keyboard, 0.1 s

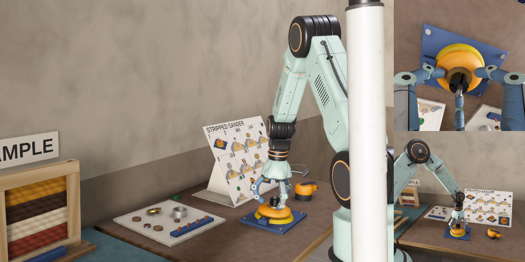R 264 461 1255, 0 100 0, -75 0 -66, 61, tips 0 -38 137, 34 20 138, -34 19 137. Base. Camera 1365, 1 18 98, 100 -3 0

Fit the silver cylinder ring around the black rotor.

> a2 r15 x5 index -2 -1 -1
